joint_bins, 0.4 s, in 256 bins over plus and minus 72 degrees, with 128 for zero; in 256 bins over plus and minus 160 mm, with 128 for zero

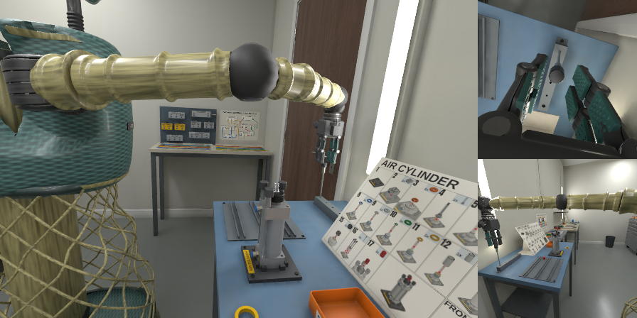R joints 95 21 83 64 97 88 -47, 946 -83 207, 0 0 -100, 100 -2 0, 36. Torso joints 711. Base. Camera 471 -862 376, 16 96 -22, 99 -15 6

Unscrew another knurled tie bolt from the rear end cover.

134 138 129 142 131 133 173 82 128 128 128 128
